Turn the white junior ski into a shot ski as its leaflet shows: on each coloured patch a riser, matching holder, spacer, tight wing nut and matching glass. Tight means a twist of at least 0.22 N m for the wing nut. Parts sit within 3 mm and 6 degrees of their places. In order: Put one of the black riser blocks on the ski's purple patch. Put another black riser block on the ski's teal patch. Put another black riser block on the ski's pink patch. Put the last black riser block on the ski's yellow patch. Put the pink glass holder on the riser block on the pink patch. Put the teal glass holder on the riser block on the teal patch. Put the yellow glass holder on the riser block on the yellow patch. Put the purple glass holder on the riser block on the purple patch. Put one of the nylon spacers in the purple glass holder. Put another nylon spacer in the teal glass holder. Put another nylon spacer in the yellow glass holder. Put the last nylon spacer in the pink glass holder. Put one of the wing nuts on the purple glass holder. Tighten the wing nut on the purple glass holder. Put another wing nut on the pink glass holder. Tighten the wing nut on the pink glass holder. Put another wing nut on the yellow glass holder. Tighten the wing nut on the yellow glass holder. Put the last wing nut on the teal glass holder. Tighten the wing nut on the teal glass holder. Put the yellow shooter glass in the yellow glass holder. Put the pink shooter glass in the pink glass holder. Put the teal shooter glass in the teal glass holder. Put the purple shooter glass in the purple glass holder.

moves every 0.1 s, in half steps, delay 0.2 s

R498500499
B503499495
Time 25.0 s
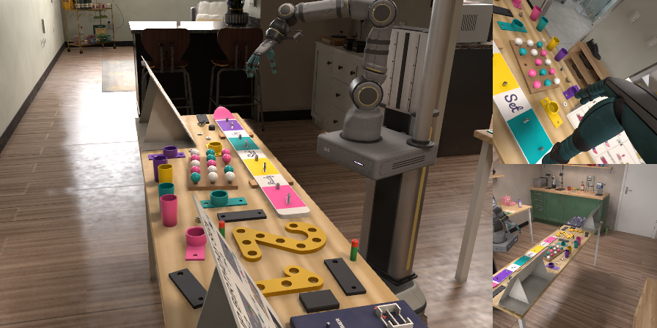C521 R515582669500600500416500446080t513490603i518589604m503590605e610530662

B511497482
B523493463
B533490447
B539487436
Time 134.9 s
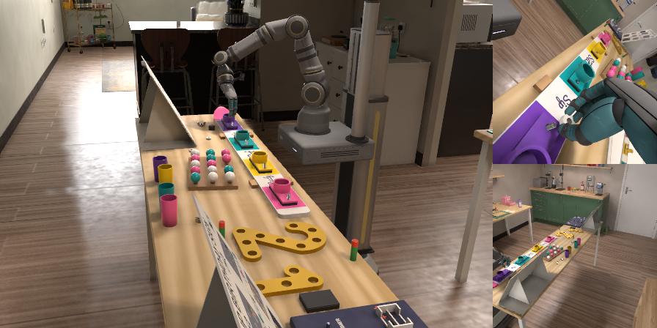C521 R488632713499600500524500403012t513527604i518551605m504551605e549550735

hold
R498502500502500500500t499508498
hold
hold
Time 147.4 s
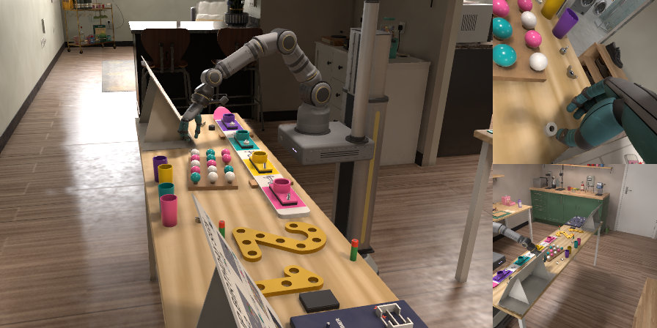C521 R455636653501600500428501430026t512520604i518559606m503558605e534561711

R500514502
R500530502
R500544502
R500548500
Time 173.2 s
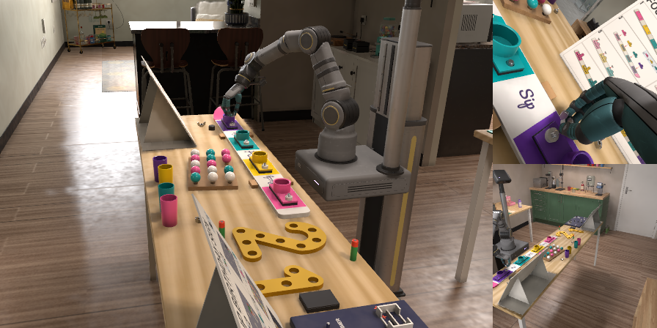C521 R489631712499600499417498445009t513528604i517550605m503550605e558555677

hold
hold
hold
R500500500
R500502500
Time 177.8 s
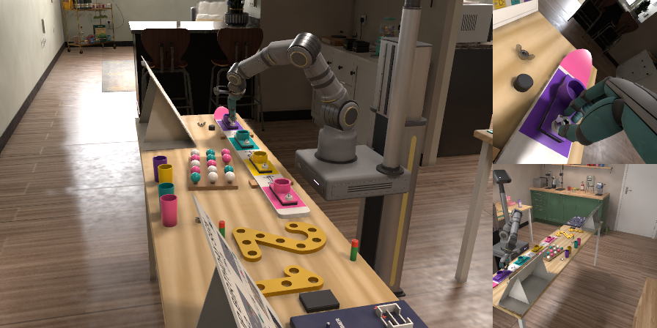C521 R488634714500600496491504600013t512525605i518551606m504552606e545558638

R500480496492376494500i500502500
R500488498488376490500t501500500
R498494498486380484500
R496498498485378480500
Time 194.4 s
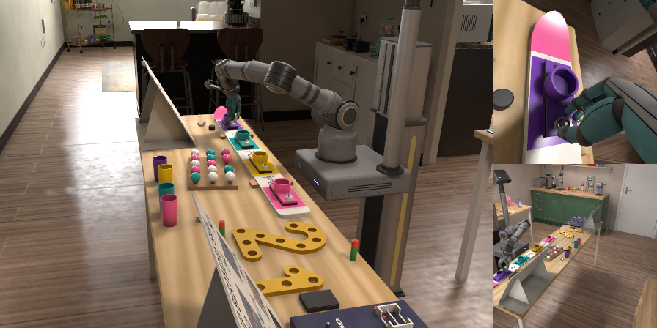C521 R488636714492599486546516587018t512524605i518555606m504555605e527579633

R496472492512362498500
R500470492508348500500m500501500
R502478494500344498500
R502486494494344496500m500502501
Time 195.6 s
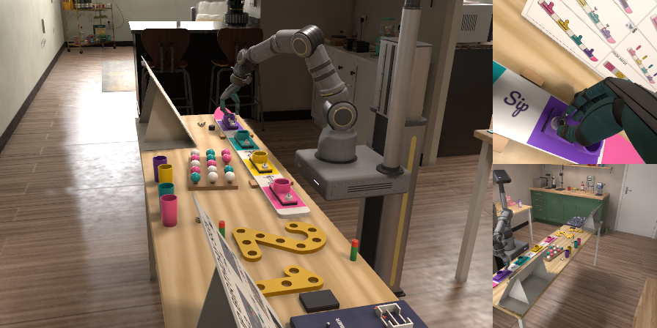C521 R489630712526596503404526491017t513524605i518555606m504555605e550554660

R508506502498342498500
R508514502498350498500e455544535
R506528504498390500500
R502540500498446500500
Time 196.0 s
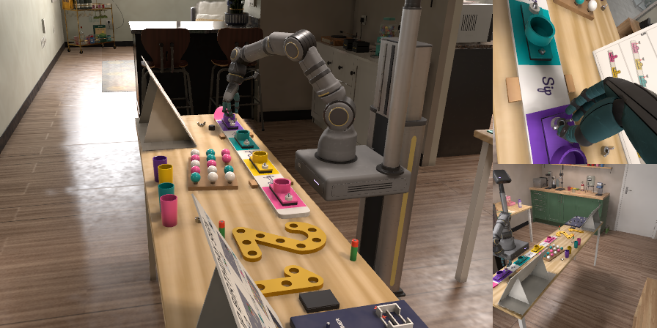C521 R490630713515596523446527420017t513524605i518555606m504555605e544559668

R498534498498528500500
R496522498500592500500
R492506498500636500500
R492500498500654500500
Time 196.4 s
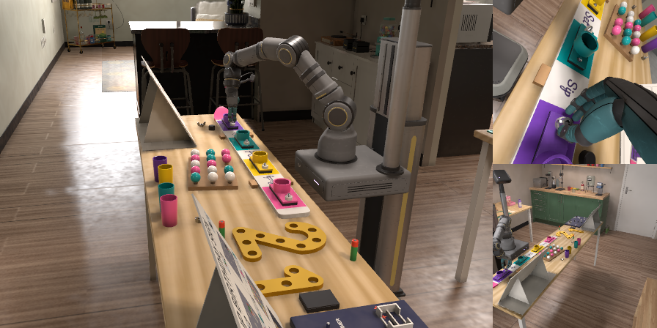C521 R490635713504597526485526405017t513524605i518555606m504555605e540564671

R490498500500658500500
R492500502500658500500e530468447
R492500504500658502500e526474441
R494500506502658506500e522478435
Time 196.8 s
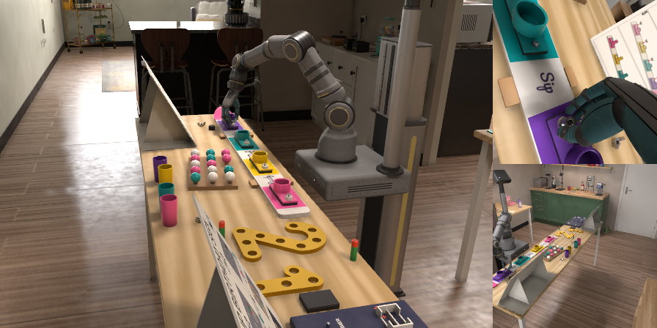C521 R490636713522596515421527444018t512524605i518555606m504555606e545558666

R496498506506656516500m499499499
R500498506513654526500
R502498506515654524500e487516384
R500496506515654518500
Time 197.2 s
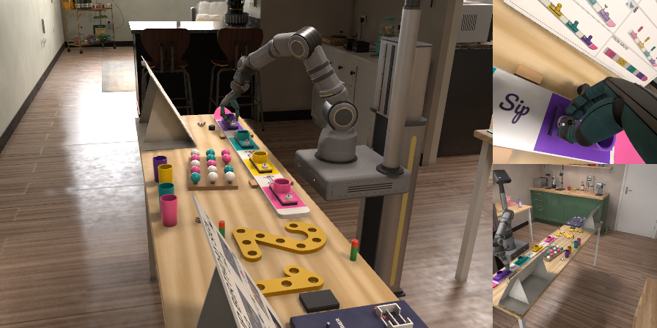C521 R489636713524597494407525526018t513524605i518555606m504555606e549554656

R498494506510656508500
R496492506508658504500m500498500
R500494508498658502500
R502498506492650500500
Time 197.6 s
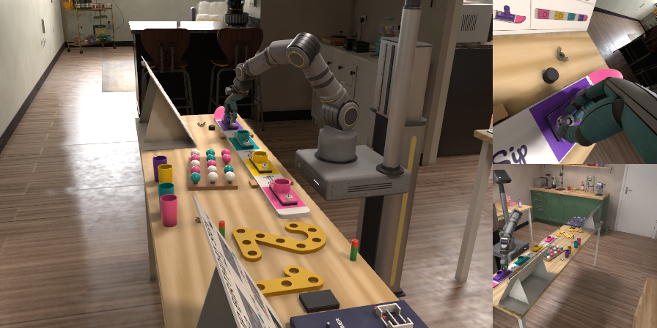C521 R488637713506599488458513590018t513524605i518555606m503555605e542561636

R504502506490608500500
R502502502494562500500m500497499
hold
hold
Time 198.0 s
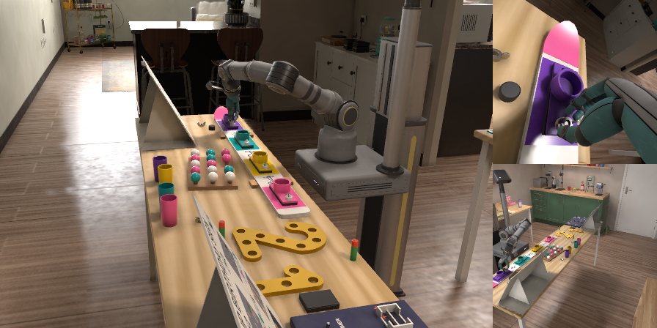C521 R488636714494599486538515591018t513524605i518555606m503556606e528579631

Rt500500499
Rm501497499
R498496498502472500500
R496486496508426498500e537462473
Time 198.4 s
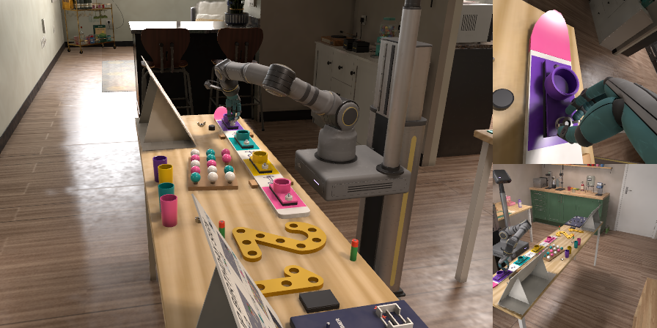C521 R488636714493599486547516587018t513524604i518555606m503555605e526581632

R496476494512382498500
R498470494510356500500t500500501
R500472494504346500500m499502501
R502480494498344498500
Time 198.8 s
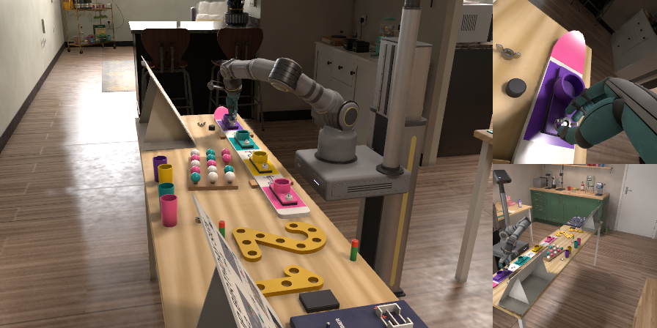C521 R488634714499599488508513599017t513524604i518555606m504552605e531576629

R500488496492344492500
R498492498485346482500m500501500e550450631
R498492498485346478500e505488606
R498494496491344482500e478510581
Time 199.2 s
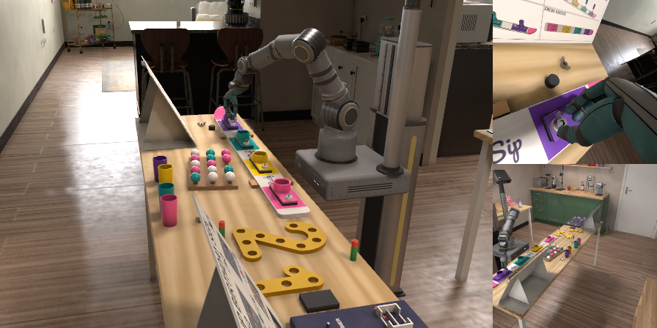C521 R488631713512599490430516570018t513524605i518555606m503554606e549555642

R502498494494342490500
R506500496496342496500
R508500496498342498500
R508502498498342498500
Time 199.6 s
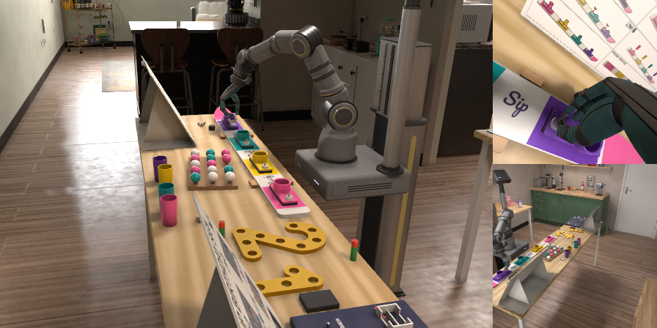C521 R489630712526596503404526492018t513524605i518555606m503555605e549554657

R508504500498340500500
R508510502498340500500
R508520504498368500500
R504536502498416498500e468532517
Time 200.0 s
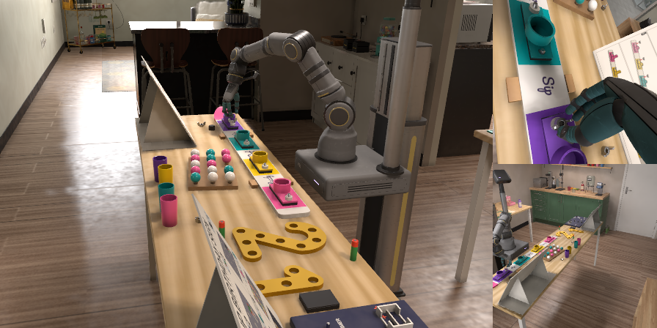C521 R490630713515596523447527420018t513524605i518555606m503555605e544559666

R500538500498488498500e482516503
R496528498500562498500e500496486
R494514498500618500500e519476473
R492502498500648500500
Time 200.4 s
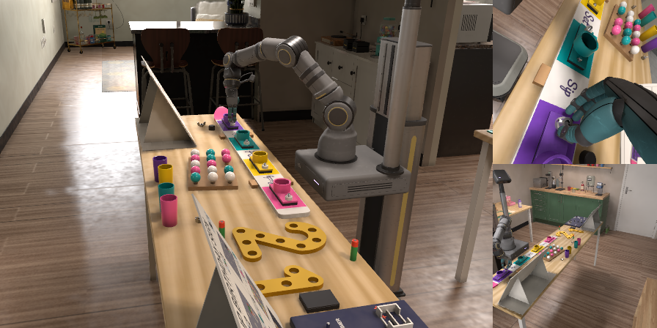C521 R490636713505597525484526405018t513524605i518555606m503555605e539564671

R492500498500658502500
R490498500500658500500
R492498504500658502500
R492498506500658502500e524478439
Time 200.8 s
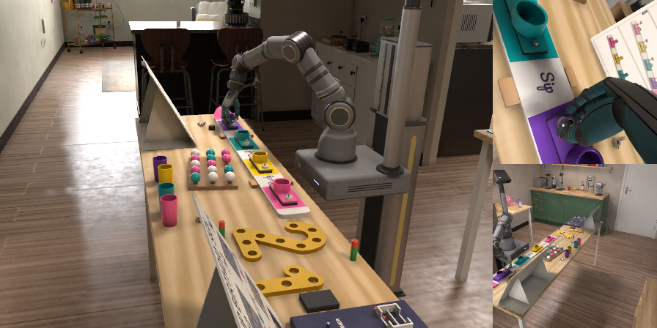C521 R490637713522596515421526444019t512523605i518555606m504555605e543560666

R496498506504658510500t501501500e524480431
R498498506509654522500t501501499m500498499
R500498504515654526500e505502394
R500498506517654522500
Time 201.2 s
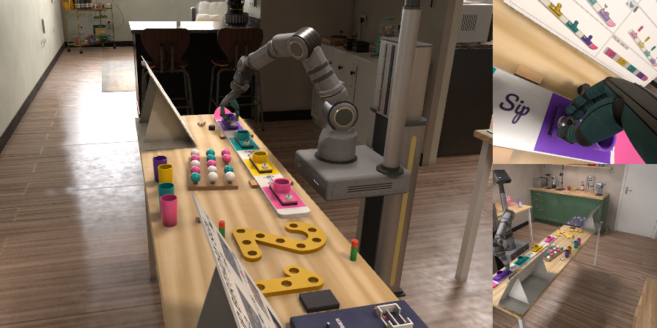C521 R489637713524597494407525526019t513524605i518555606m504556606e547555656

R500496506512656512500m499498499
R498492506510656506500
R498492508502658502500t500500501m499498500
R500498508494658500500
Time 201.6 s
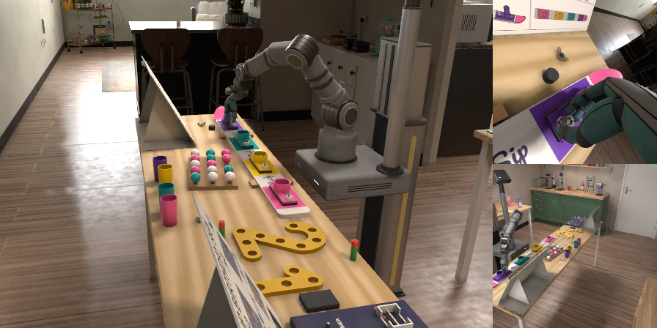C521 R488637713506599488459513590018t513524604i518555606m504555605e544559638

R502502506490632500500m500497499e426596516
R504504504492584500500
hold
R502500500498512500500t500501499
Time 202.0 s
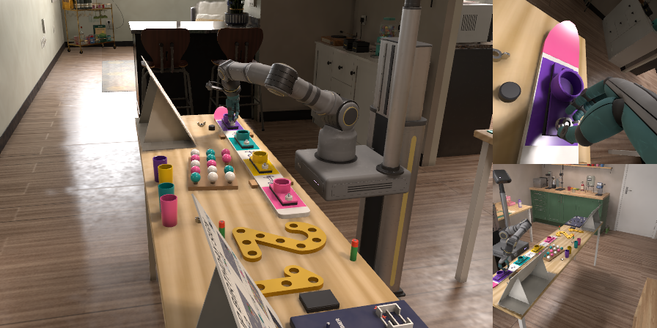C521 R488636714494599486538515591019t512523605i518555606m503555605e528580630

hold
hold
R496492496506450500500
R496482494512402498500
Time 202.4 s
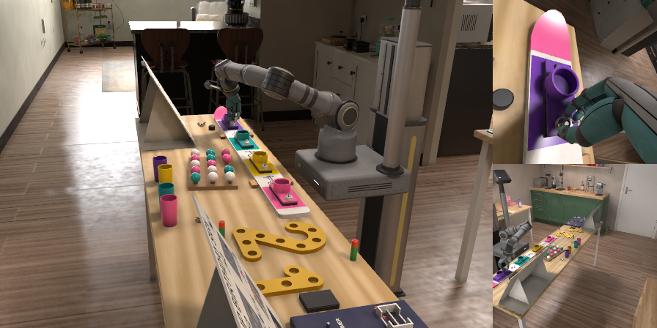C521 R488636714493599486547516587018t512524604i518555606m503555605e526583632

R496472492512360500500
R500470494508348500500m500500501
R500476494500344498500m500501501e614360579
R502484496496344496500e612378623
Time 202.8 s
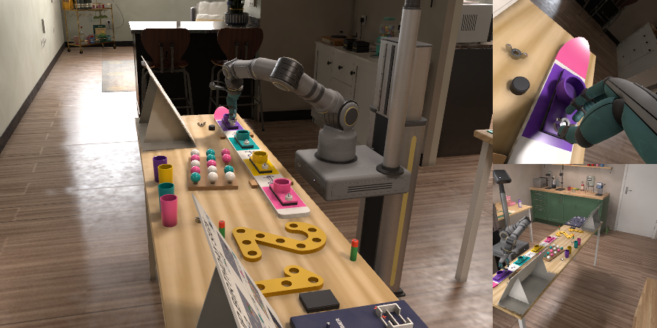C521 R488633714500599488497512599017t512524604i518555606m503553605e532575628

R500490496488344486500m500501500e576420636
R498494498483346478500e530466625
R498494496487346478500
R500496496494344486500
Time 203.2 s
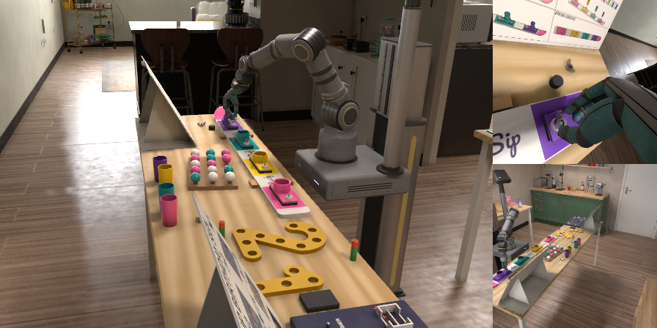C521 R489631713515598490423518562017t512524604i518555606m503554605e549555644

R504498494496342494500
R506498496498340498500e466526559
R508502498498340498500
R508502500498342498500
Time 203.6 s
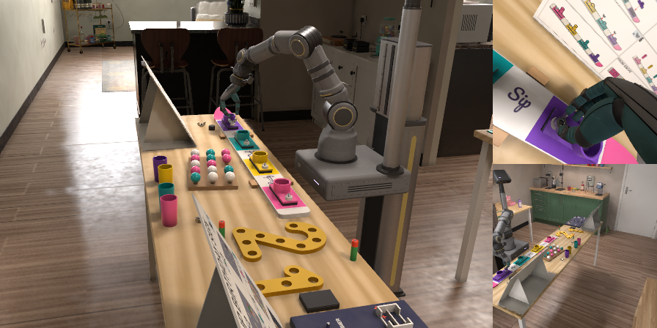C521 R489630712526596506405526481017t512524604i518555606m503554605e549555658

R508506502498342498500
R508512502496350500500
R506528502496392500500
R504540502498448500500
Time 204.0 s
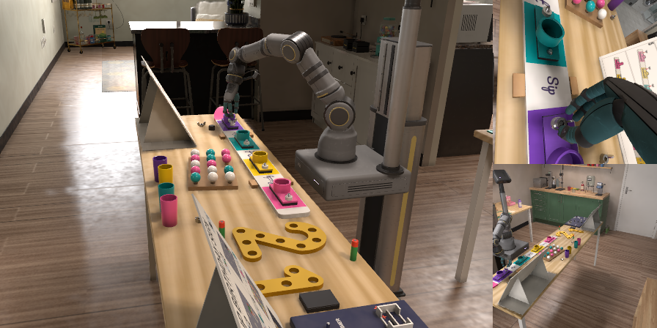C521 R490631713512596524456527414017t512524604i518555606m503554605e543560667

R498536500500528500500e494504494
R494522496500592500500e509486478
R492506496500636500500e523472463
R492500498500654500500
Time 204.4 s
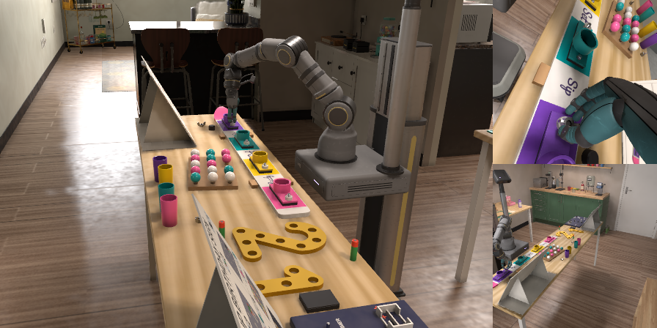C521 R490636713506597525478526406017t512524604i518555606m503555605e539564670

R492498500500658500500
R492498502500658500500t501500501
R492498504500658502500
R494498506502658504500t502500501e520480435
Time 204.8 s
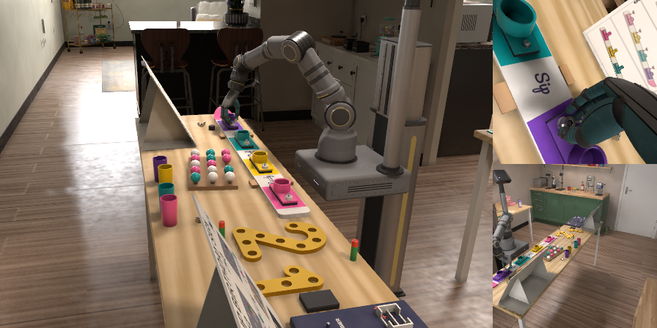C521 R489637712523596512415526454018t512524604i518555606m503555606e543559664

R498498506504656516500
R500498506511654526500e515494404
R502498506517654524500t500501499m501498499
R500496506516654516500m501497499
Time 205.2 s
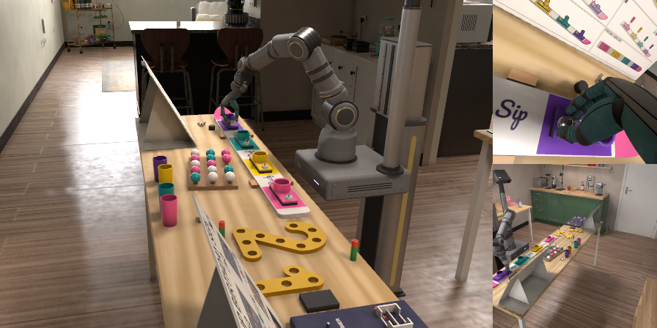C521 R488637713522597492410523536019t513524605i518555606m503556606e547555654

R498494506512656508500
R498492506506658504500
R500496506498658502500m499497499
R502500506490650502500e414614507
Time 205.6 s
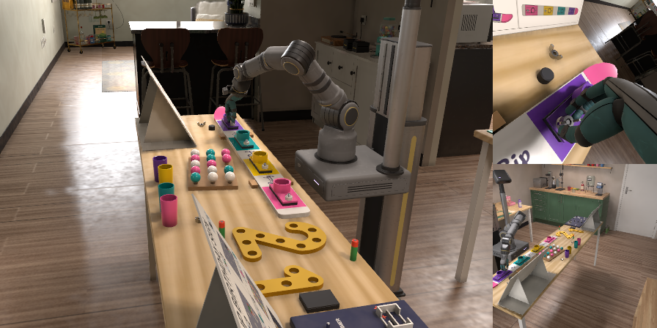C521 R488636713504599489469512594018t513525604i518555606m505555606e540563634

R502502506490608500500
R502502504494560500500
hold
hold
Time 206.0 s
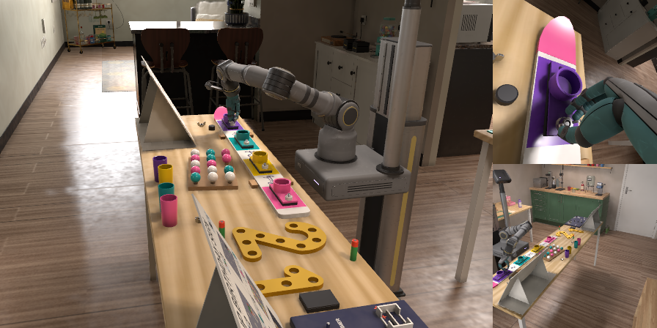C521 R488636714493599486542516589018t512524604i518555606m504555605e526583630

hold
Rt501500501
R498498498504488500500
R498496496512464498500m499498499
R496492494520440495500t501501500
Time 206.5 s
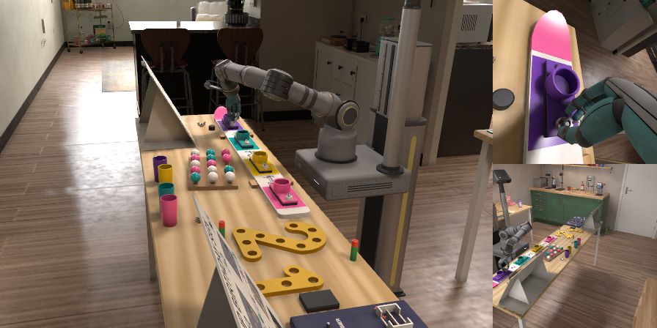C521 R488636715493599486546516587018t512523605i518555606m504554605e525584631

R496488492526426493500
R496484492522408495500
R498476492514384498500m501501501
R502474494506364500500t499500500m501502501
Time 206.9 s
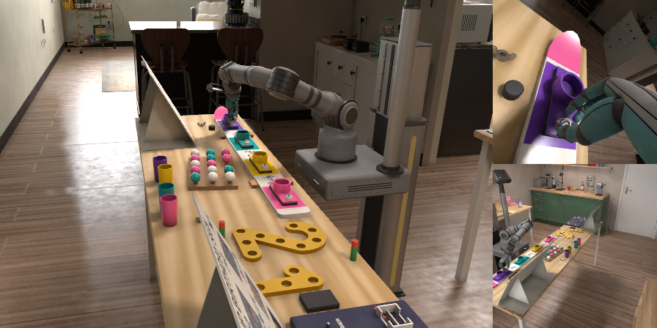C521 R488635714498600495517506598017t513524605i518555606m503553604e529582626

R506480494502356500500
R506490496500358500500
R504496496500364500500e623406670
R504492498500370502500
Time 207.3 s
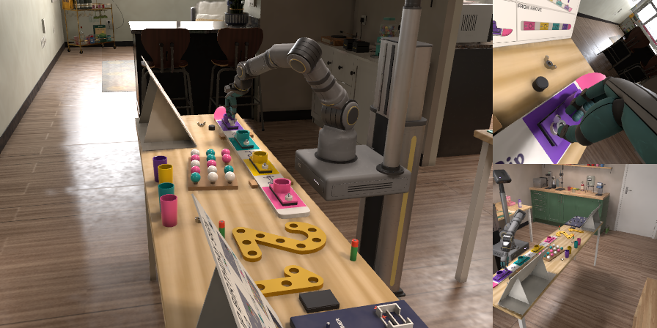C521 R488632713502600498446503584017t513524605i518555606m504554605e545561631

R502488500500368500500
R502488500498360494500
R500492500500350486500
R500498500501344480500
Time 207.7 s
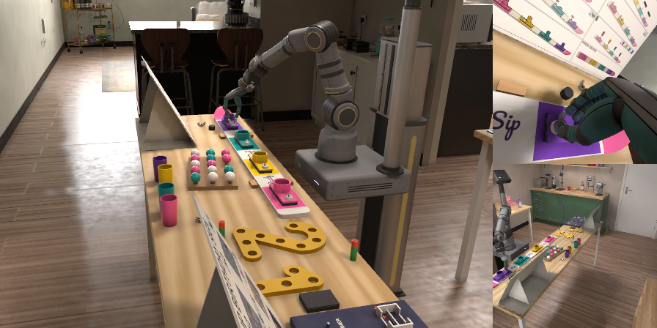C521 R489631712504600500404504526017t512524605i518555606m504554605e560549654

R502500500505344478500e406558553
R504502500511344478500
R506506500513346482500
R506512502516346486500
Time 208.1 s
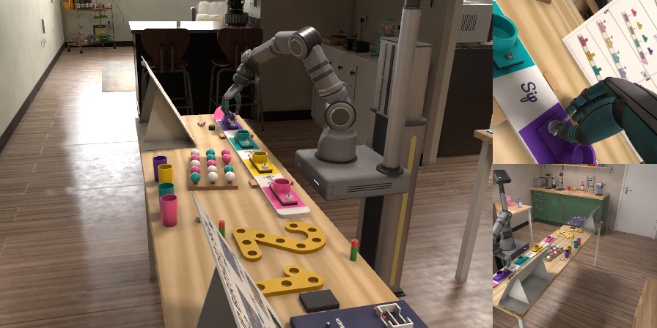C521 R489630712511599510418515444017t512524605i518555606m504554605e549555663

R506524502512380492500
R504538502
R500538500500500498500e488512500
R498526500494562500500e502498492
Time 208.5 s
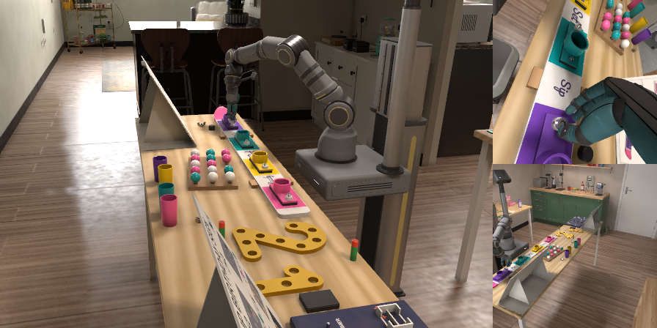C521 R490633713504597525483525405017t512524605i518555606m504554605e539563669

R496510498488606504500e518482485
R496502498484626508500e531468481
R496498500484632514500
R496498500484632516500t501502500i500498500m500498500
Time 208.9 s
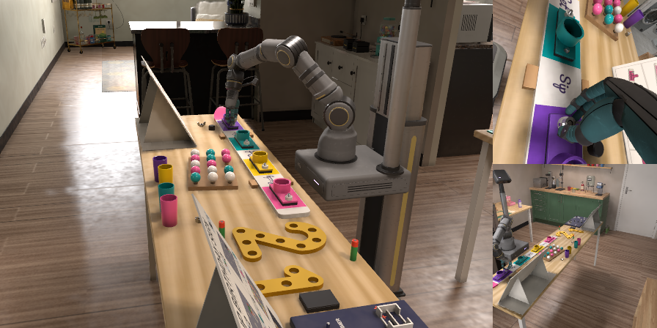C521 R490637713510597520455522414018t512524605i518555606m504555605e539564668

R496498500489632520500t502503499
R498498500493632522500
R498498500497632520500t502503499m499497499
R496500500500632516500t502503499e566466446
